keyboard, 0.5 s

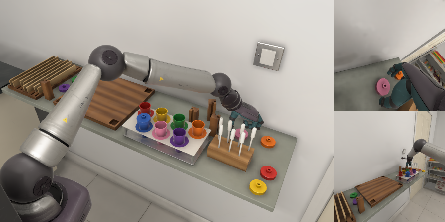R 271 724 789, 0 100 0, 100 0 9, 68, tips 15 6 125, 24 88 126, 7 88 125, -10 40 66, -22 39 60. Base. Camera 762, 0 63 78, 100 1 0

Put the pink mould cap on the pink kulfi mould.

> f18 x8 thumb 0 3 0 index 0 -4 0 middle 0 -6 0
